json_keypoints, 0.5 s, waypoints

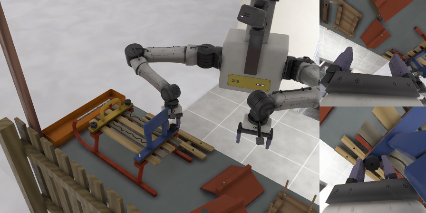R 350 -321 204, 23 14 -96, 51 -86 0, 44. L 599 63 436, 0 0 -100, 0 -100 0, 94. Base. Camera 1547 32 1298, -74 -26 -62, -32 95 -2
{"right": {"points": [322.0, -337.3, 319.2, 333.4, -293.1, 203.7, 366.5, -348.2, 203.7]}, "left": {"points": [599.1, 63.1, 555.9, 599.2, 6.0, 436.0, 599.1, 120.0, 435.9]}, "base": [0.0, 0.0, 0.000]}

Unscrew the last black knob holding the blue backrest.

{"right": {"points": [322.2, -298.3, 320.1, 366.7, -286.9, 204.7, 335.1, -342.9, 204.9]}, "left": {"points": [599.1, 63.2, 556.1, 599.2, 6.1, 436.1, 599.1, 120.1, 436.0]}, "base": [-0.1, -0.1, 0.000]}
